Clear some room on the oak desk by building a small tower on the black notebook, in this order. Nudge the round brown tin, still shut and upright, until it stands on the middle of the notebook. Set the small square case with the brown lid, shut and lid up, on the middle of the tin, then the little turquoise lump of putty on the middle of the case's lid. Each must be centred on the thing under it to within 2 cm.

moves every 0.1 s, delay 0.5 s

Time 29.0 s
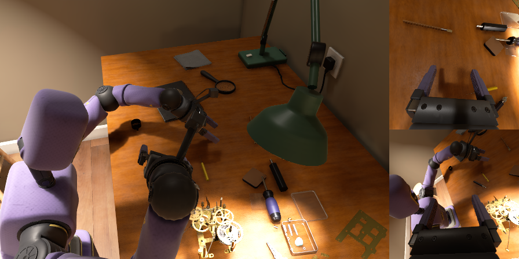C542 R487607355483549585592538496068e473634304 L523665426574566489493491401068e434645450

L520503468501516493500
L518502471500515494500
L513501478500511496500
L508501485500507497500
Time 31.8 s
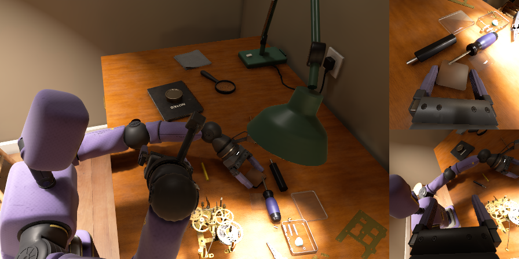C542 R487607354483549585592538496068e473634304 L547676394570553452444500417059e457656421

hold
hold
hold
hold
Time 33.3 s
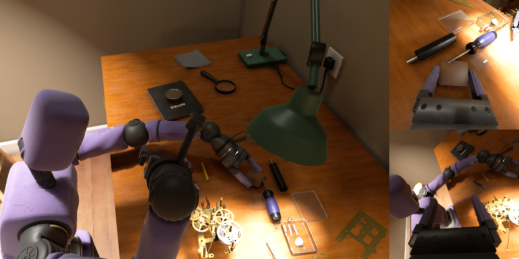C542 R487607354483549585592538496068e473634304 L546676394570553452443500418056e457657423

L491488509
hold
L496498501
hold
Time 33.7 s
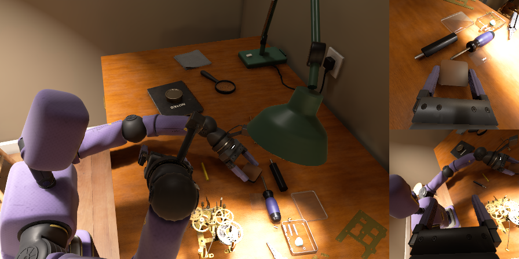C542 R487607354483549585592538496068e473634304 L543671399570553452444500417056e454655429

hold
hold
hold
L498500500
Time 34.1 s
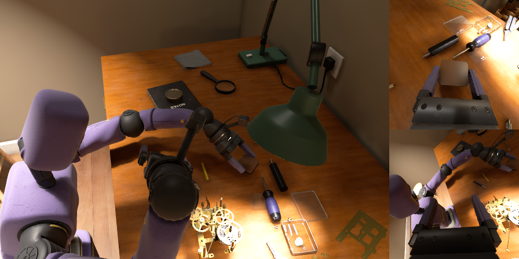C542 R487607354483549585592538496068e473634304 L541668401570553452443500418056e453653431

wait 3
L492498507500498500500
L486498517500496500500
L479497528500493500500
L474495537500490500500
L471495542500489500500
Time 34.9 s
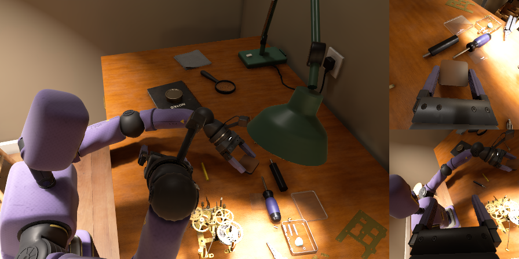C542 R487607354483549585592538496068e473634304 L542668401570553452443500418056e453653431

L470495544500489500500
L469495545500489500500e467497524
L469495545500488500500
L470495545500488501500
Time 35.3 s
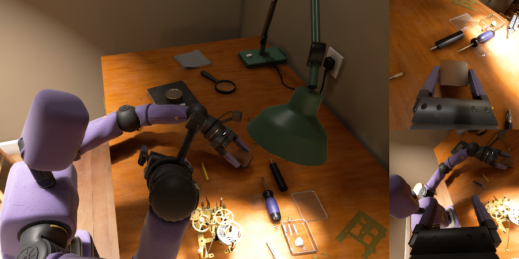C542 R487607354483549585592538496068e473634304 L535667410574553458451500413056e444653443

L470495545500488501500
L469495545500488500500
L469494546501488500500
L469494546501488500500
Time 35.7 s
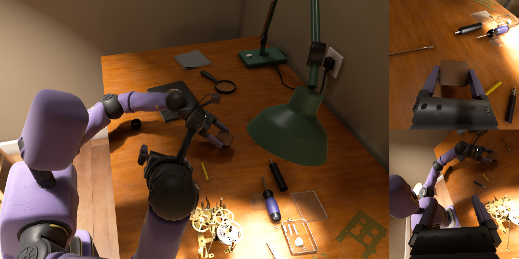C542 R487607355483549585592539496068e473634304 L523665430580553471467500406056e428652455

L470495545500488500500
L470495545500488500500
L469494546500488500500
L469495546500488500500
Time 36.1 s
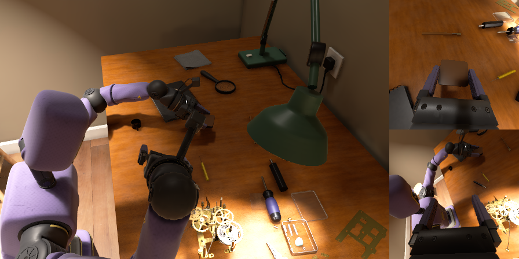C542 R487607355483549585592538496068e473634304 L510663450584553486484500401056e413653460

L470496543501488500500
L475503536501490500500
L481509527500493500500
L489513514500496500500
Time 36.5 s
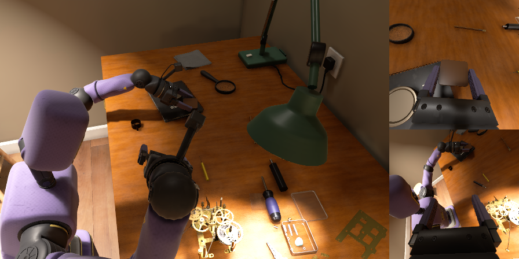C542 R487607355483549585592538496068e473634304 L496661471585553502502500400056e401654461

L496512504
L499507500
hold
hold
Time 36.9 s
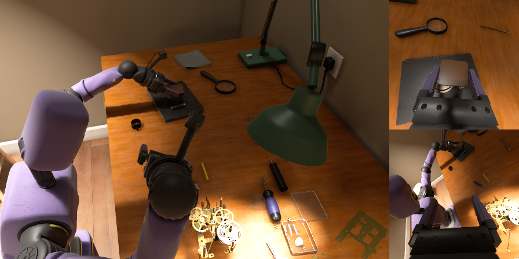C542 R487607355483549585592538496068e473634304 L485662488584553515518500402056e395655461

hold
hold
L500499498
L502499497
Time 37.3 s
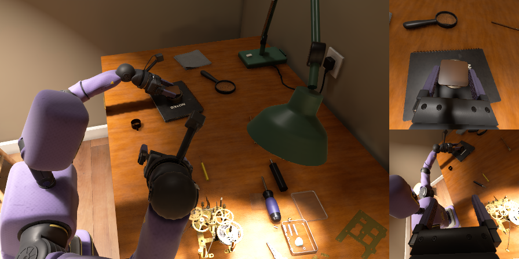C542 R487607355483549585592538496068e473634304 L483667491583553517520500402056e393656461

hold
hold
hold
L499499499500500500512
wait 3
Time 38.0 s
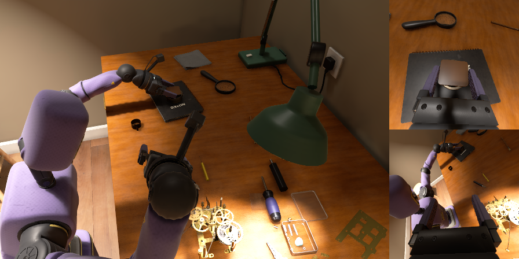C542 R487607355483549585592538496068e473634304 L484667491583553517520500402056e394656461

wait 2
R499500498 L498496498
R502501497500503499500 L495491498
R505503495499506498500 L491485497
R508506493498510497500 L487478496
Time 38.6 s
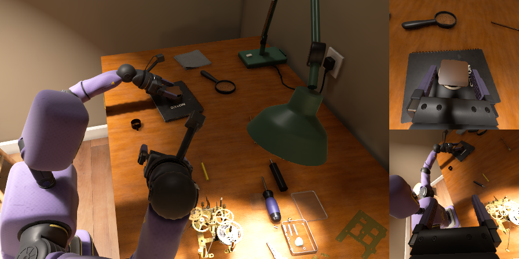C542 R487607355483549585592538496068e473634304 L484667491583553517520500402068e394656461

R510507491498513495460 L483473495
R512508490497514495460 L480471494
R513509490497515495460 L480472494
R514509489497516494463 L484478496
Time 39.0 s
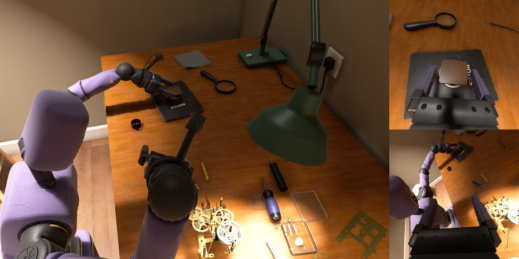C542 R488607354488550586593537492068e473634303 L482663490583553517520500402068e393656461

R514508488497516494500 L490486497
R514508489497515495500 L495493498
R514508489497515495500
R513509488496516495500e494504488
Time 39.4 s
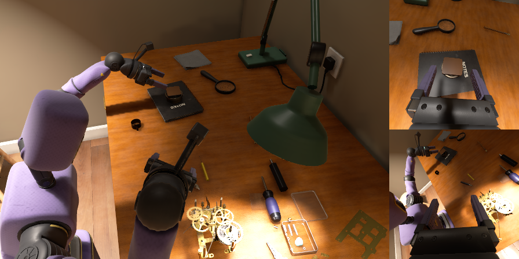C542 R494611350509554584591529471050e471637297 L474651488583553517520500402068e390655461

R513508488496516495500
R513508488497515494500
R513508488497515494500
R513507487497515495500
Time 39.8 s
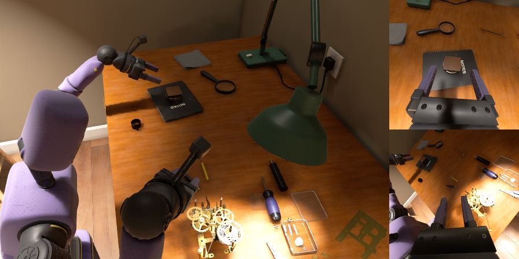C542 R501615346533556576583520449027e469639292 L471648488583553517520500402068e389654460

R512507487497515495500
R511507488497515495500
R510506490497513496500
R507505492498509497500
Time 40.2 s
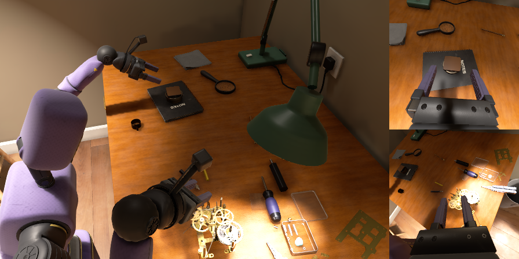C542 R507619341555556562570510429027e467641287 L471648488583553517520500402068e389654460

R504503494499506498500
hold
hold
hold
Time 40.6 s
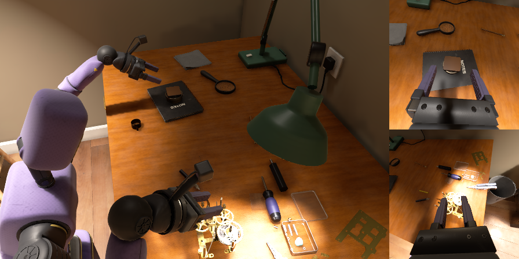C542 R512622336571554546553502415027e465642285 L471648488583553517520500402068e389654460

hold
hold
R499499498
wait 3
R500501501
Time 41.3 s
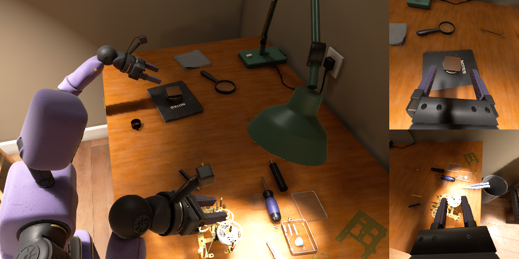C542 R514623335574553542549500413027e465643284 L471648488583553517520500402068e389654460

R505505506500499502500
R512511513501498506500e506499508
R520518521502497509500e508496512
R526525527502497510500e510494516
R531532529501499511500e512493521
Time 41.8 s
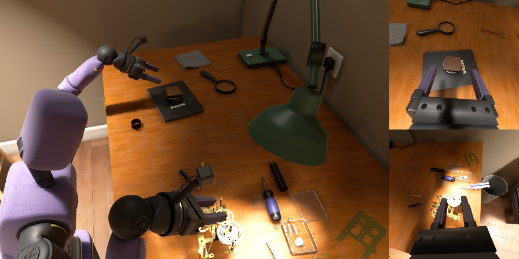C542 R514623335574553542549501413027e465643285 L471648488583553517520500402068e389654460

R535538527501502511500e513494524
R538541521500504509500e512495525
R540541512499507506500e512495527
R541536502497511502500e509495527
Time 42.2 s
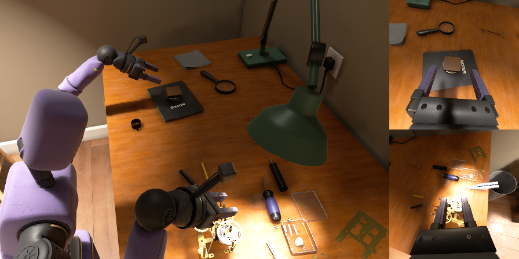C542 R523631344565561545551508415027e468641289 L471648488583553517520500402068e389654460

R539528493496512497500e507494525
R535518485495511494500e505493523
R531508481494510492500e503495521
R524501482495509491500e505498518
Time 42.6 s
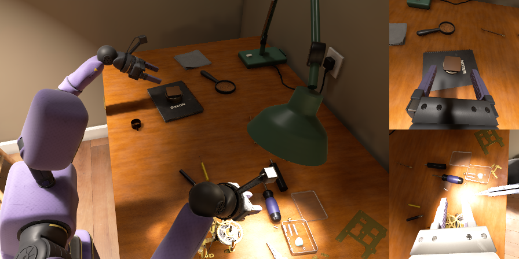C542 R540649354558570541544515412027e473638300 L471648488583553517520500402068e389654460

R516498486496507493500e503500514
R508496491498504495500e502500509
R502497496
hold
